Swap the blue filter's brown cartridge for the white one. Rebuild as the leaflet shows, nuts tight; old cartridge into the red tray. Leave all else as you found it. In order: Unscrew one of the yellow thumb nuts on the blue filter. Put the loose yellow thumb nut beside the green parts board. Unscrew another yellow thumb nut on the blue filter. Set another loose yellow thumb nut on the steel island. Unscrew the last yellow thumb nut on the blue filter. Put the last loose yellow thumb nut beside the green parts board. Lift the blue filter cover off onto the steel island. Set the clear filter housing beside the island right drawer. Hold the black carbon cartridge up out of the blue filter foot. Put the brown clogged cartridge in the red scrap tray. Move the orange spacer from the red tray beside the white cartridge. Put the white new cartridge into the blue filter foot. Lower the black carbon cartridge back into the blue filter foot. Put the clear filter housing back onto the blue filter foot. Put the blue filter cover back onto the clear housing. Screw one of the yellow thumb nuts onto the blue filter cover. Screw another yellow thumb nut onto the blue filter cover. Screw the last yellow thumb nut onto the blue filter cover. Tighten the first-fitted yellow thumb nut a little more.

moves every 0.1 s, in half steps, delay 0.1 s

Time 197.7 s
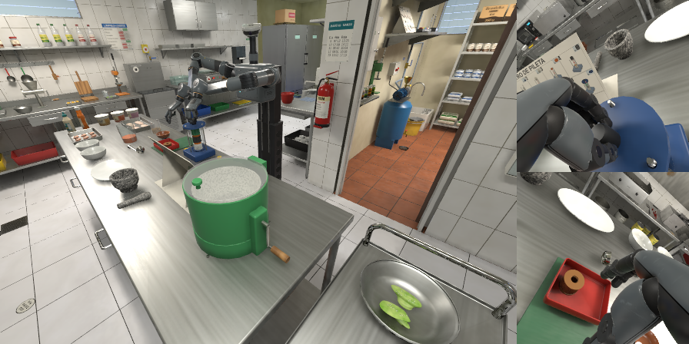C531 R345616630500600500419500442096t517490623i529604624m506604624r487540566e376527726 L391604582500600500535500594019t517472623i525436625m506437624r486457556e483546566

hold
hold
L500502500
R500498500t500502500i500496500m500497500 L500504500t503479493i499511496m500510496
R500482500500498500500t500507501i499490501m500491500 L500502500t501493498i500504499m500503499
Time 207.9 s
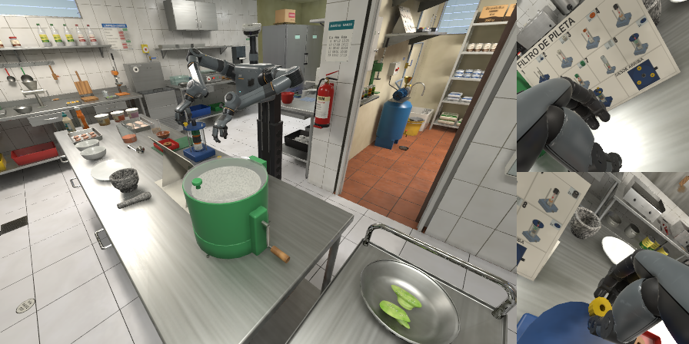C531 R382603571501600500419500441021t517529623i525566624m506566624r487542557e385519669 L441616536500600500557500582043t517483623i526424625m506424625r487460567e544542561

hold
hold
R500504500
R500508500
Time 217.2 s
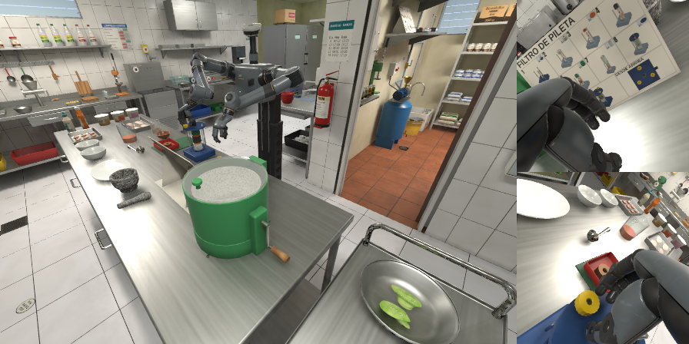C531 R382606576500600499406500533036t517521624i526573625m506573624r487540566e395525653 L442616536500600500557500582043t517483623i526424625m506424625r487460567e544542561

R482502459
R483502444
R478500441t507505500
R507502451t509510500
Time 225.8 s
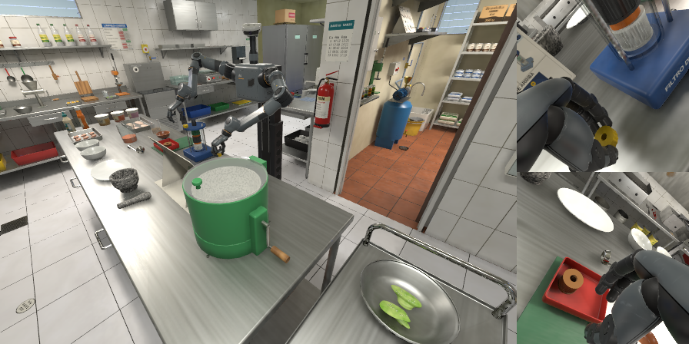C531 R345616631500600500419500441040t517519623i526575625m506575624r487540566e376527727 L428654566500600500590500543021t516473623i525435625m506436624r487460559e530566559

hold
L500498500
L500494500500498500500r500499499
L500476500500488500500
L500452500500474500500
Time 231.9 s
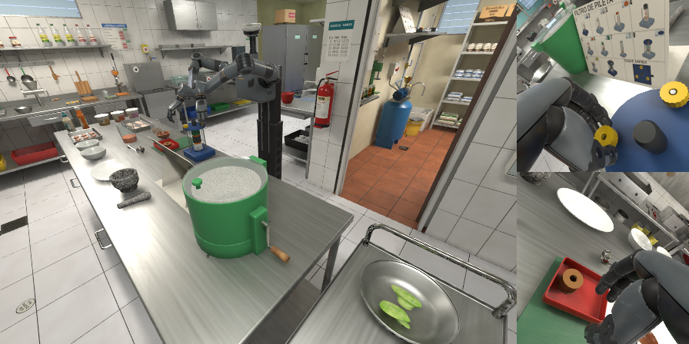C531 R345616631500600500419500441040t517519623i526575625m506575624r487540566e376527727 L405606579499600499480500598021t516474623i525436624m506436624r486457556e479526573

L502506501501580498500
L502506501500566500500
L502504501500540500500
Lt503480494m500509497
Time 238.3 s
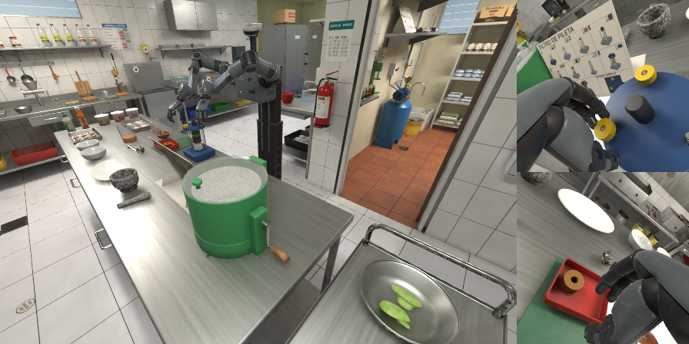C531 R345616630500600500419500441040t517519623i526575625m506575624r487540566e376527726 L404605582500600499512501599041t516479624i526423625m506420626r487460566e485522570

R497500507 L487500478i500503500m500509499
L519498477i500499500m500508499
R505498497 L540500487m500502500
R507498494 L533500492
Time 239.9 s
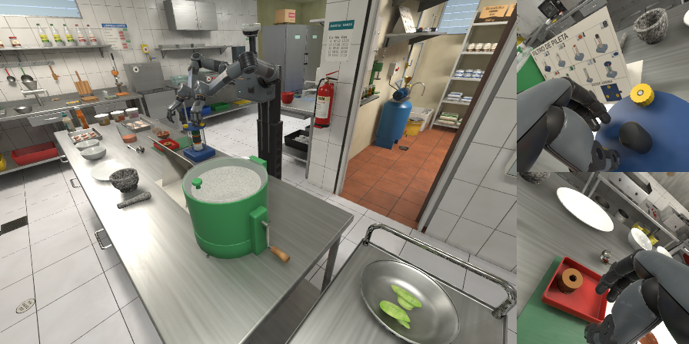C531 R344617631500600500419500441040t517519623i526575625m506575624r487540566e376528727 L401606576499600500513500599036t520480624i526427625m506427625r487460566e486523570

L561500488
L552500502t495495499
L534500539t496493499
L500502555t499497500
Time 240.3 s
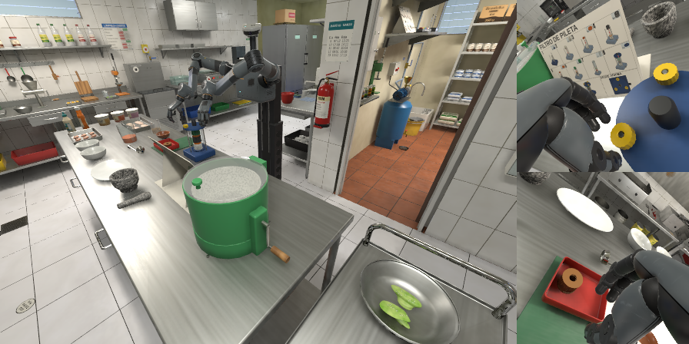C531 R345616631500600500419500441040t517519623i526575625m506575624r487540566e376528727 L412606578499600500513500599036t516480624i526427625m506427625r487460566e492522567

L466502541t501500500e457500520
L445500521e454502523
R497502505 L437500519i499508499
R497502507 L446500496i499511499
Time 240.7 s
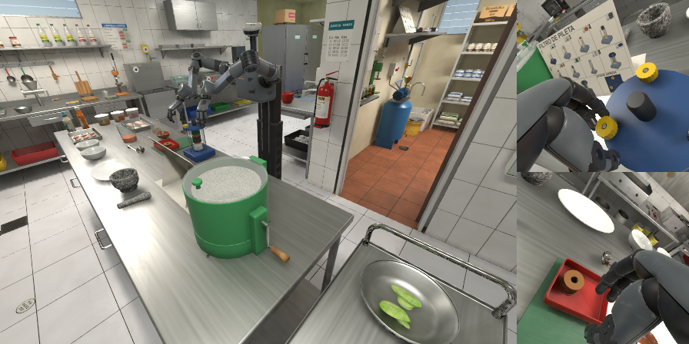C531 R345616630500600500419500441040t517519623i526575625m506575624r487540566e376527726 L404606582500600499512501599041t517480624i526424625m506419626r487460566e483523571

R497500507 L466502459m500509498
L498500447i500501500m500507499
R503498497 L534498470i500498500m500501500
R504498493 L556500485
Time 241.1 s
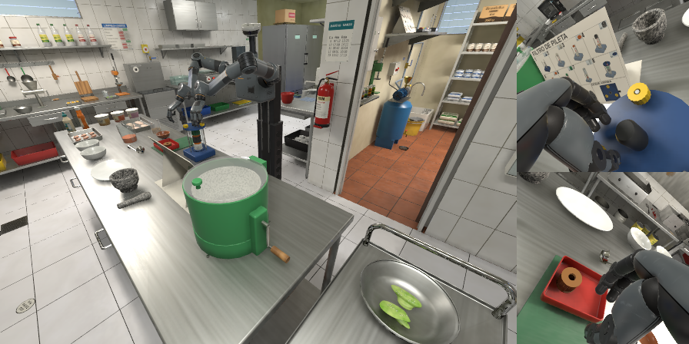C531 R344616632500600500419500442040t517519623i526575625m506575624r487540566e376527727 L400606576500600500513500599035t517480624i526429625m506428624r487460566e483525570

L560500484e547484483
R501498498 L553502500500498498500t496495499
R503498495 L534502541t496492499
L501500557t499497500
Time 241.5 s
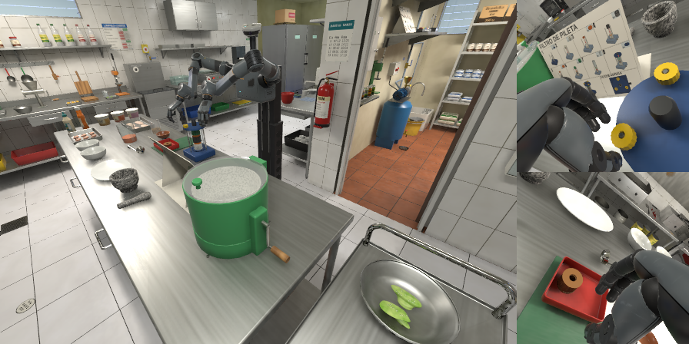C531 R345616631500600500419500442040t517519623i526575625m506575624r487540566e376528727 L411606577499600500513500599037t517481624i526427625m506427625r487460566e492522567

R499502502 L468500538
R496502507 L445500521
L434500517i499508499
L444500497500504500500i499511499e471506515
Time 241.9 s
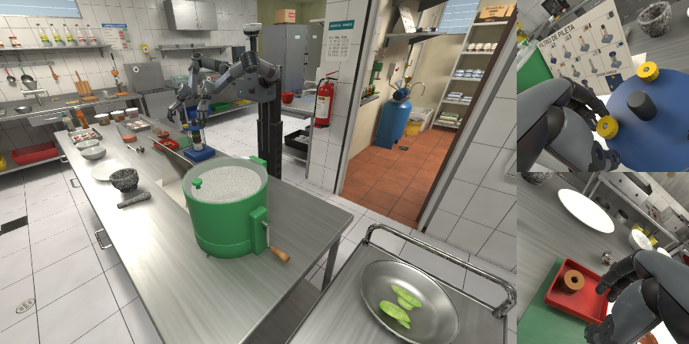C531 R345616630500600500419500441040t517519623i526575625m506575624r487540566e376528727 L406606582500600499511501599041t516479624i526421625m506423625r487460566e486523570

R497500507 L462500461m500508499e494504501
L496500448i500500501m500507498e520500487
L534500470m500501500e535492482
R504498493 L558500485i500498500
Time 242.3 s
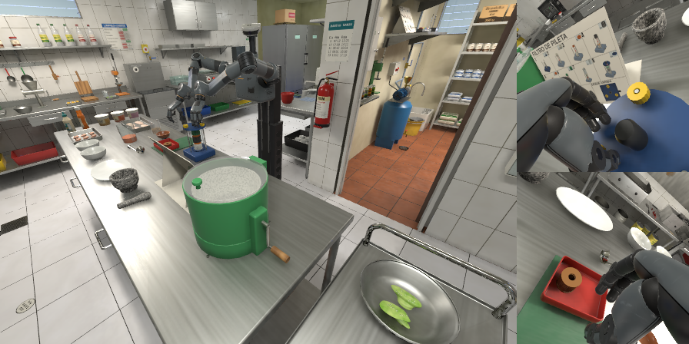C531 R344616632500600500419500442040t517519623i526575625m506575624r487540566e376527727 L400606576501600500514500599034t516479624i526428625m506428624r487460566e483524571

L562500484t499500500
R503498497 L549500491500498500500
L524500517t496493499
R501500496 L495502532t499497499
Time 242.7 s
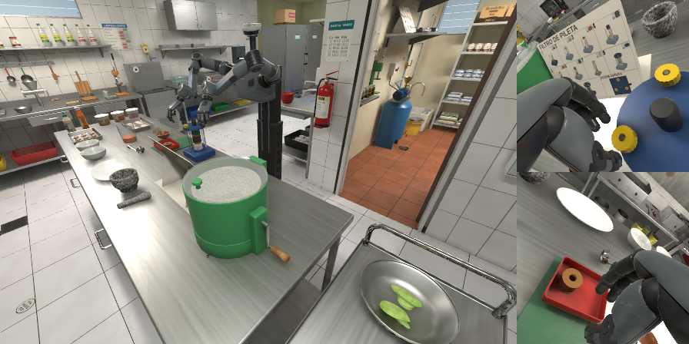C531 R345616631500600500419500442040t517519623i526575625m506575624r487540566e376527727 L411606575499600500513500599037t517481624i526427625m506427625r487460566e492522567

L466502522t500499500
R495502505 L461500511t501501500
L481498505
hold
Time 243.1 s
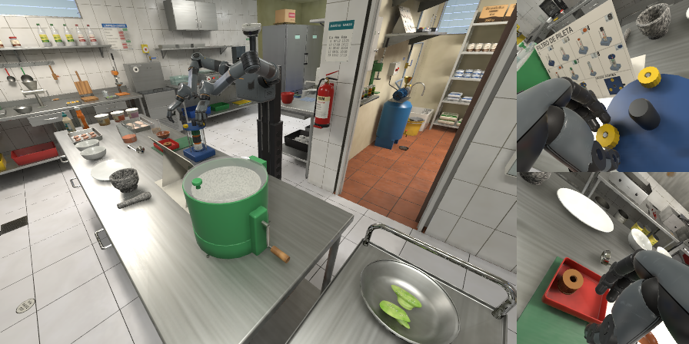C531 R344616631500600500419500441040t517519623i526575625m506575624r487540566e376527727 L405606579500600500513500599036t517479624i526427625m506427625r487460566e487523569

hold
hold
hold
L496502501
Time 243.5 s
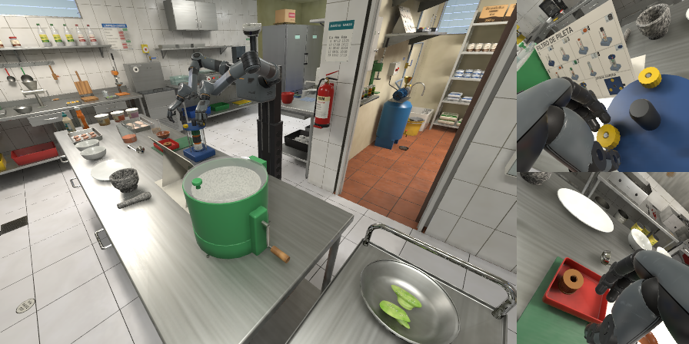C531 R345616631500600500419500441040t517519623i526575625m506575624r487540566e376527727 L406606579499600500513500599036t517480624i526427625m506427625r487460566e487524569

hold
L498500500
hold
L502500500
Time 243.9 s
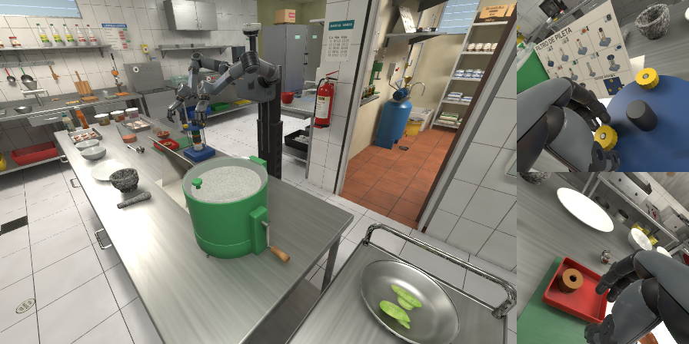C531 R345616631500600500419500441040t517519623i526575625m506575624r487540566e376527727 L405606579500600500513500599036t517480624i526427625m506427625r487460566e486524569

hold
L500500500500498500500
L500498500500488500500
L502498501500474500500e480498513
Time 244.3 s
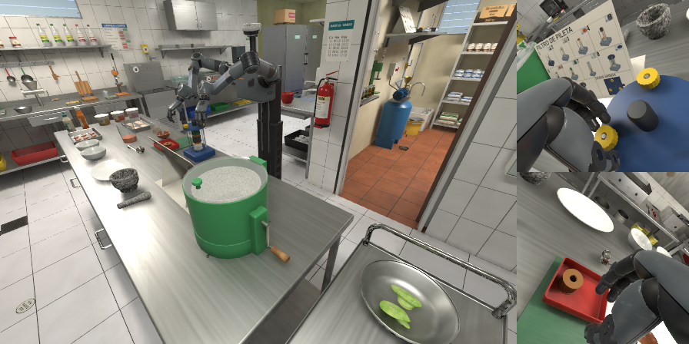C531 R345616631500600500419500441040t517519623i526575625m506575624r487540566e376527727 L405606579499600500511500599036t517480624i526427625m506427625r487460566e486524569

L502498501500456500500
L500498500500440498500
L498500500500436498500
L498500500500444500500e464512523
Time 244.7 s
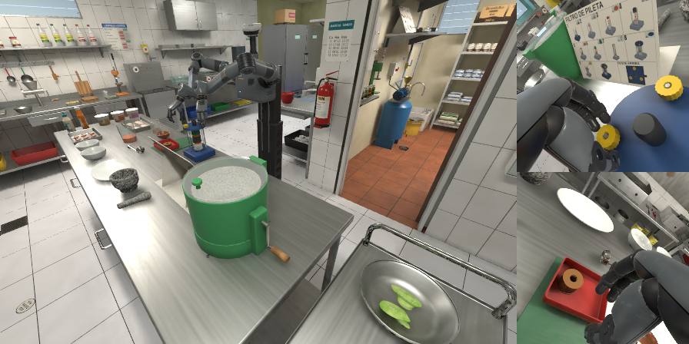C531 R345616631500600500419500441040t517519623i526575625m506575624r487540566e376528727 L406606579500600500475500597036t517480624i526427625m506427625r487460566e480525572

L500500500500466500500
hold
hold
hold
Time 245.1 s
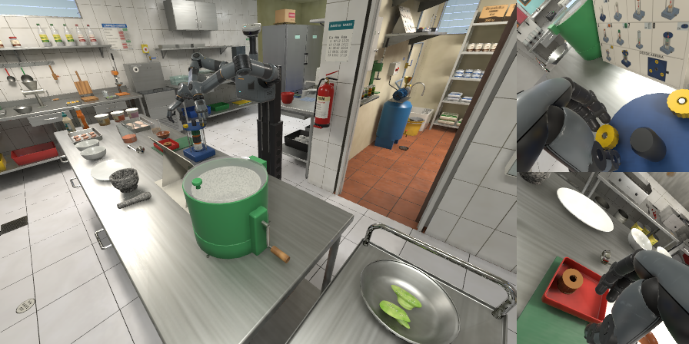C531 R345616631500600500419500441040t517519623i526575625m506575624r487540566e376528727 L405606579500600500455500589036t517480624i526427625m506427625r487460566e476527575

hold
L500500500
hold
hold
L502500500
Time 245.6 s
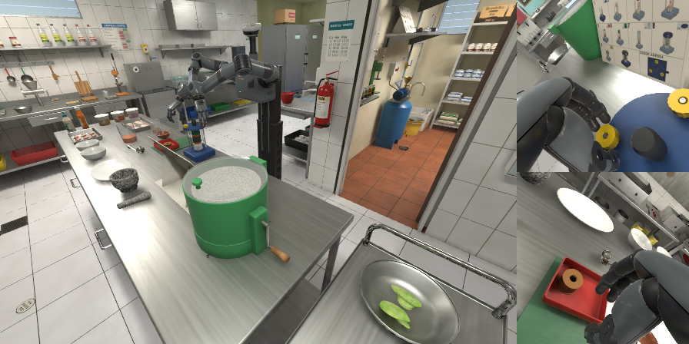C531 R345616631500600500419500441040t517519623i526575625m506575624r487540566e376528727 L405606579500600500456500590036t517480624i526427625m506427625r487460566e476527575

hold
hold
Lt500495500i500505500m500506500
L500502500
Lt500495500i500505500m500506500
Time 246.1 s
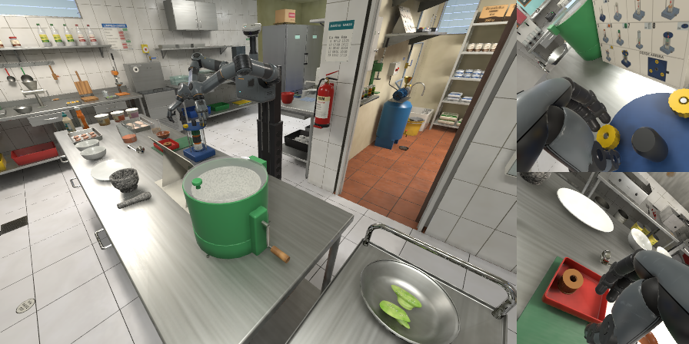C531 R345616631500600500419500441040t517519623i526575625m506575624r487540566e376528727 L406606579500600500456500590034t517479624i526428625m506429625r487460566e476527575

Lt500496500i500505500m500506500
L500500500t500496500i500501500m500506500
Lt500498500i500502500m500502499
L500500500500508500500t501490497i500505498m500504497r500500498
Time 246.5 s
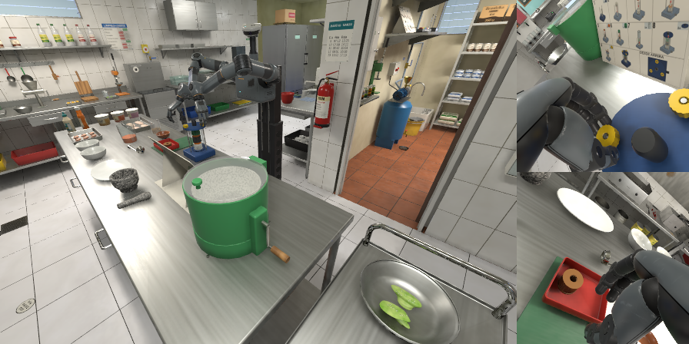C531 R345616631500600500419500441040t517519623i526575625m506575624r487540566e376528727 L406606579500600500456500590024t517475624i525432625m506435626r487460566e476527575

L500500500500520500500t501485496i499507498m500506497r500500497
L500500500500534500500m500507497
L500500500500544500500t501486496i499509498m500508497r500500497
L500500500500548500500r500500497
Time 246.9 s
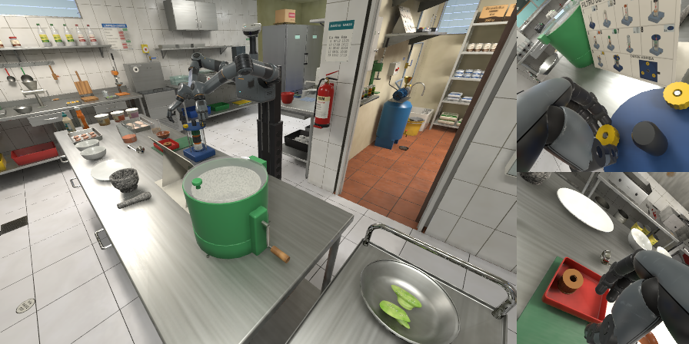C531 R345616631500600500419500441040t517519623i526575625m506575624r487540566e376528727 L406606579500600500469500595022t517473623i525433624m506435624r487460564e478526574

L500500500500548500500t501485496e531484485
L500500500500544500500r500500497
L499498502500540502500
L499500502500534502500t500485496r500499497
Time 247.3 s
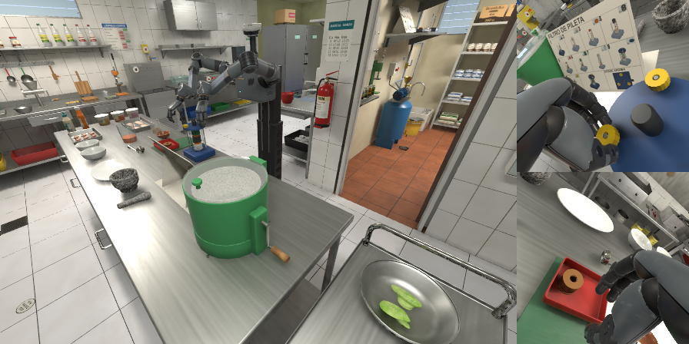C531 R345616631500600500419500441040t517519623i526575625m506575624r487540566e376528727 L406606579500600500504500600022t518473623i525433625m506436624r487460560e484523570

L499500502500530500500t500483495i499510497m500508497
L499498502500526500500t500481494i499511497m500509497
L499500502500522500500i499512497r500499499
Lm500510496
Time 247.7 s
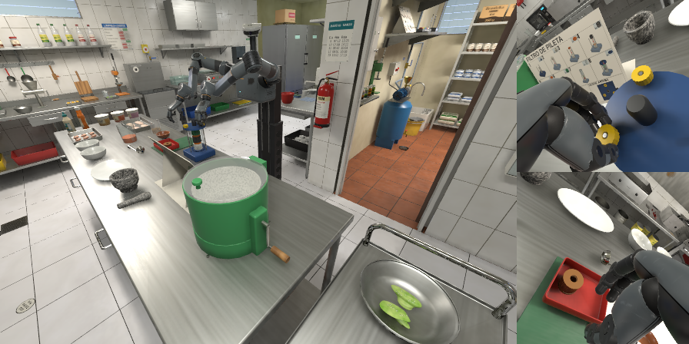C531 R345616631500600500419500441040t517519623i526575625m506575624r487540566e376528727 L406606579500600500528500596021t518472623i525433624m506436624r487459557e491523567

Lr500499499
hold
hold
L499500502502518500500
L499500502502532500500e526494490
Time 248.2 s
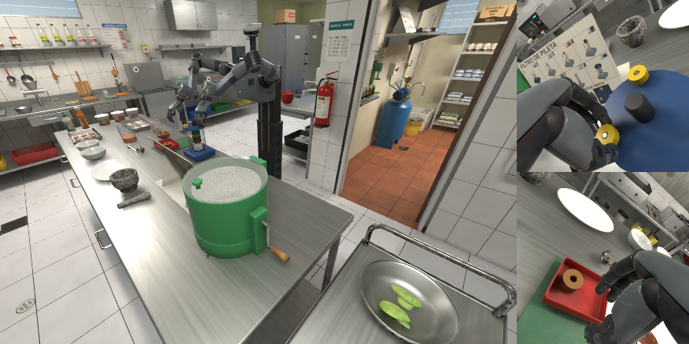C531 R345616631500600500419500441040t517519623i526575625m506575624r487540566e376528727 L406606579500600499531501595021t518472623i525433625m506436624r486458556e491523567

L500500502500536502500
L499498502500532502500
L499500502500518500500
hold
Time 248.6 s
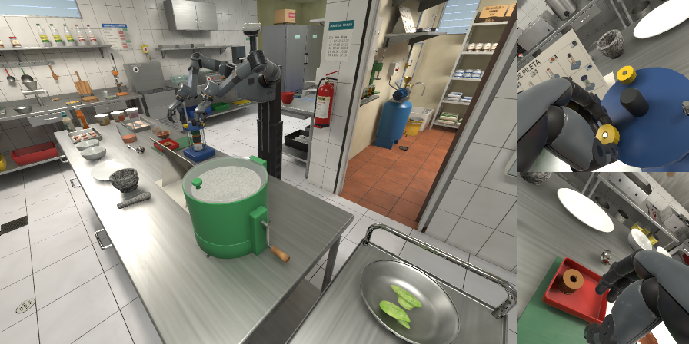C531 R345616631500600500419500441040t517519623i526575625m506575624r487540566e376527727 L406606579500600500553500585021t519472623i525433625m506436624r486458556e497522565

L499498504500502500500t497481494m500509497r500499500
hold
Lt498486496i499509498m500507498
Lt500495499i500503499m500503499r500501500
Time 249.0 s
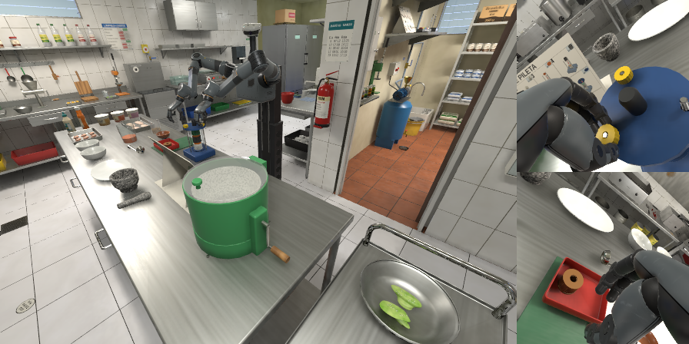C531 R345616631500600500419500441040t517519623i526575625m506575624r487540566e376527727 L406606579500600500555501583021t518472623i525433625m506436625r486457556e497522564

L499498502t501501500i500499500m500500499
Lt500501500i500499500m500499499
Lt499502500i500499500m500498500
L499498502t499502500i500498500m500498500
L499496502t499506500i500495500m500493500r500500502
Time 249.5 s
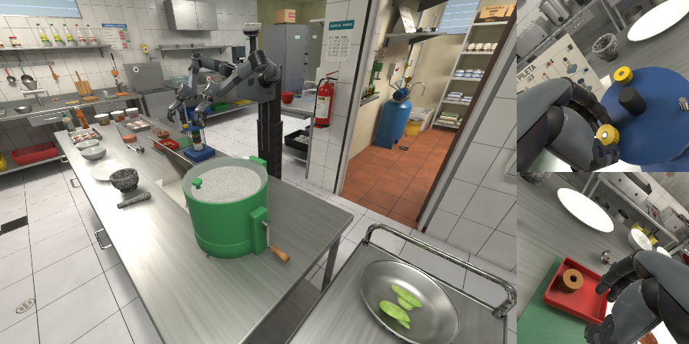C531 R345616631500600500419500441040t517519623i526575625m506575624r487540566e376527727 L406606579500600500556500583025t519474623i526431625m506434625r487458556e497522564

L500484500t499507500i501495499m500490499r500501505
R500496500 L501470498i500496499m500491499r500502506
R502480500 L503456497t499503500i500498500m500497500r500502506e514474507
R508472498500498500500 L508448492r500501505
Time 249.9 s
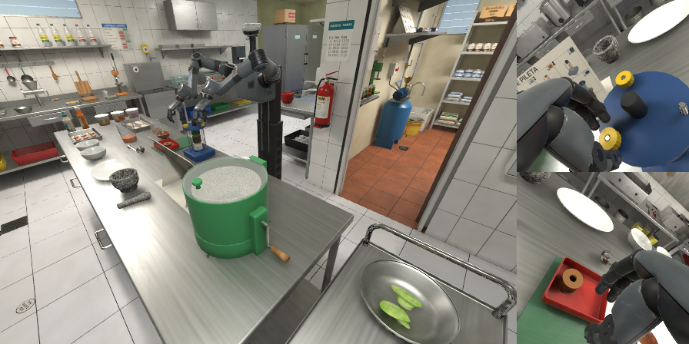C531 R344616631500600500419500442040t517519623i526575625m506575624r487540566e376527727 L405603579500600500556500583039t518480623i526426624m506424624r487459561e498521565

R528500487500494500500 L531460466
R550540476500488500500 L553482436m500501500r500500502
R566572466500484500500e480522457 L567498417e589502484
R573586462500484500500e477530446 L571508410e592506489
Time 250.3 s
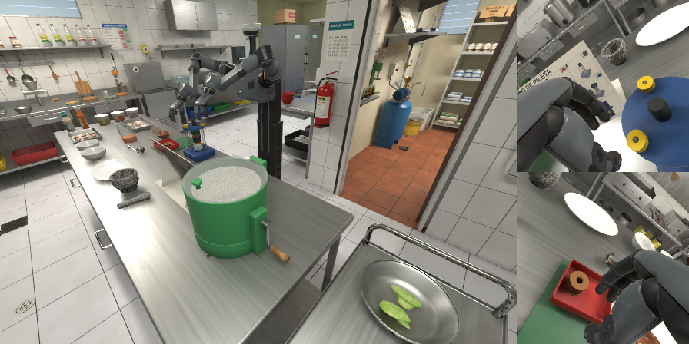C531 R352619628500600500423500436040t517519623i526575625m506575624r487540566e374529723 L413595570500600499556501583040t517481623i526425625m506425624r487460566e514518563

R574590464500484500500 L572522413e586514492
R573588469500484498500 L568536421500502500500e577520497
R569582470498484499500 L563550428
R560572474498484500500 L558562431
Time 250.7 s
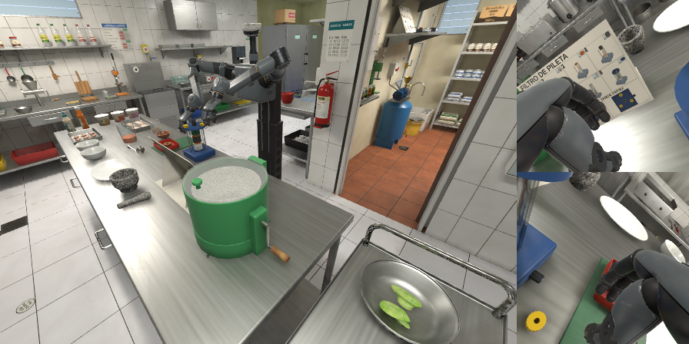C531 R366636621500600501430501428040t517519623i526575625m506575624r487540566e371536713 L427599553499600500556500583040t517481623i526425625m506425624r487460566e528520562

R545554479498488500500 L552564439
R531538485500494498500 L545558446
R515518492 L534542461
R504504499500498500500 L521528475500500500500
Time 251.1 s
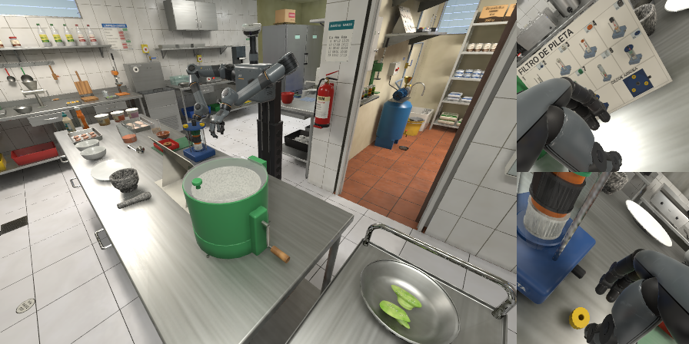C531 R376649616500600500437500423040t517519623i526575625m506575624r487540566e369546705 L438612539500600500556500583040t517481623i526425625m506425624r487460566e537527561

L510514490
hold
hold
hold
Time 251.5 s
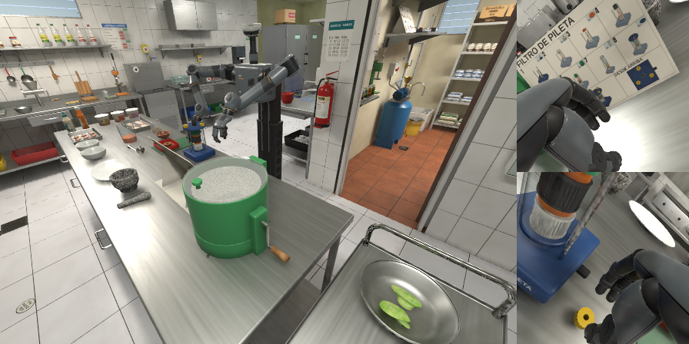C531 R377649616500600500437500422040t517519623i526575625m506575624r487540566e369547704 L441616536500600500557500582040t517481623i526425625m506425624r487460566e538529561

R500516500
R500530500
R500536500e501520487
R500534500e501520485
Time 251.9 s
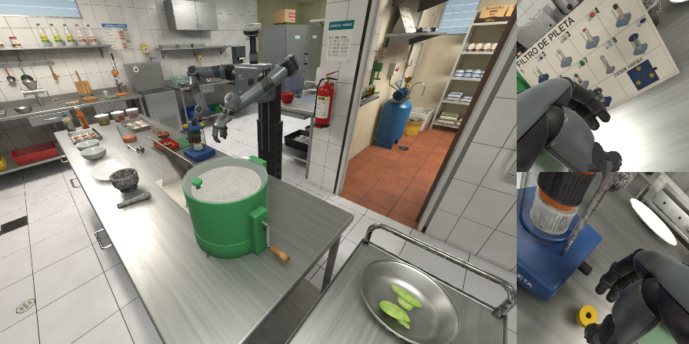C531 R377653616500600500437500422040t517519623i526575625m506575624r487540566e369550702 L441616536500600500556500583040t517481623i526425625m506425624r487460566e538529561

R500532500e502522489
R500526500
R500514500
hold
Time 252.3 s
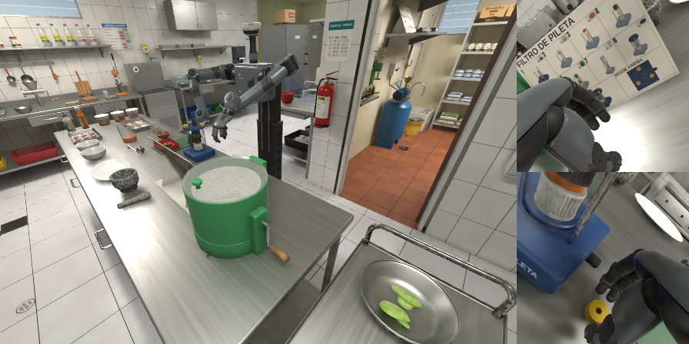C531 R377659616500600500437501422040t517519623i526575625m506575624r487540566e369553701 L441616536500600500556500583040t517481623i526425625m506425624r487460566e538528561

L500498500
hold
R500500500t500503500i500497500m500498500
R500502500t500505500i500495500m500495500
Ri500495500
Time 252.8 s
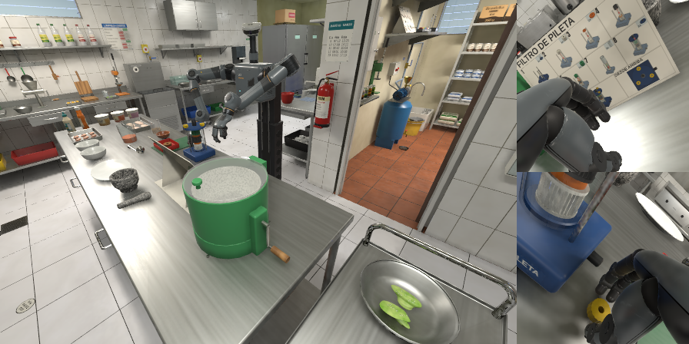C531 R377660616500600500437500422037t517520623i526573625m506574624r487540566e370554701 L441616536500600500556500583040t517481623i526425625m506425624r487460566e538528561

R500502500t500504500i500495500m500495500
Rt500503500i500495500m500495500
Rt500503500i500495500m500495500
Rt500503500i500495500m500495500
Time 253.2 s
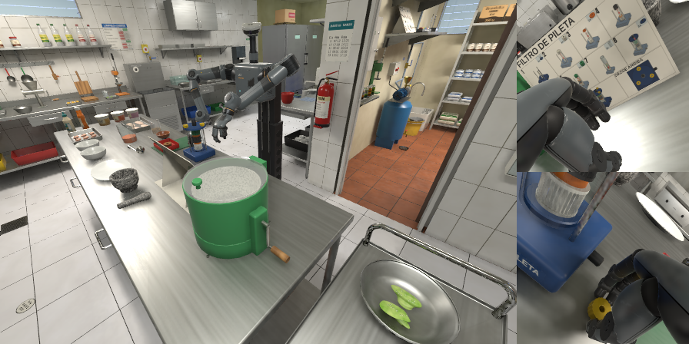C531 R377660616500600500437500422026t517525623i525567625m506567624r487540566e370554701 L441616536500600500556500583040t517481623i526425625m506425624r487460566e538528561

Rt500499500i500499500m500498500
Rt501507499i500497499m500498499
Rt501516496i499493498m500495497r500500497
Rt502522494i499490497m500492496
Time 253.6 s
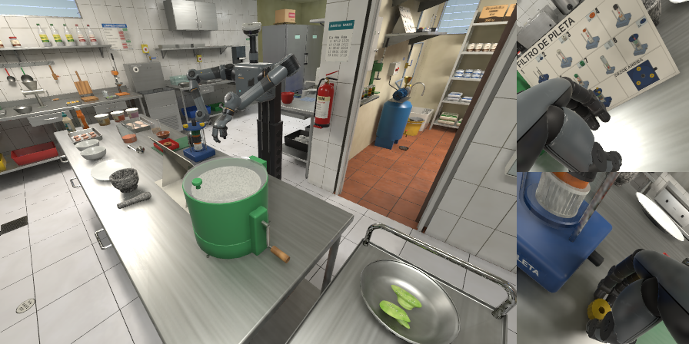C531 R377660616500600500437500422024t517525624i525565625m506565624r487540566e370554701 L441616536500600500556500583040t517481623i526425625m506425624r487460566e538528561

Rt502520494m500491497r500500497
R500498500i499489497m500490497r500500497
R502490500r500500497
R500480500r500500497
